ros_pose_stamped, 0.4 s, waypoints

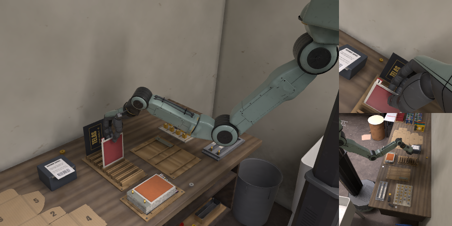R 611 476 164, 2 14 -99, 98 21 5, 8, tips 19 43 149, 31 69 150, 8 70 150, -13 48 80. Base. Camera -426 928 899, 71 -51 -48, -57 -82 3
pose: {position: {x: 0.6109, y: 0.4758, z: 0.1640}, orientation: {x: -0.627, y: -0.775, z: -0.063, w: 0.037}}
gripper: {position: 0.0076}
thumb: {thumb_x: 0.0194, thumb_y: 0.0427, thumb_z: 0.1488}
index: {index_x: 0.0307, index_y: 0.0692, index_z: 0.1500}
middle: {middle_x: 0.0083, middle_y: 0.0695, middle_z: 0.1497}
ring: {ring_x: -0.0132, ring_y: 0.0484, ring_z: 0.0797}
base: {forward: 0.0000, left: 0.0000, turn_left: 0.000}

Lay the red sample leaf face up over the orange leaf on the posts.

pose: {position: {x: 0.6106, y: 0.4756, z: 0.1601}, orientation: {x: -0.628, y: -0.775, z: -0.063, w: 0.037}}
gripper: {position: 0.0079}
thumb: {thumb_x: 0.0194, thumb_y: 0.0424, thumb_z: 0.1489}
index: {index_x: 0.0309, index_y: 0.0686, index_z: 0.1502}
middle: {middle_x: 0.0083, middle_y: 0.0692, middle_z: 0.1502}
ring: {ring_x: -0.0132, ring_y: 0.0484, ring_z: 0.0798}
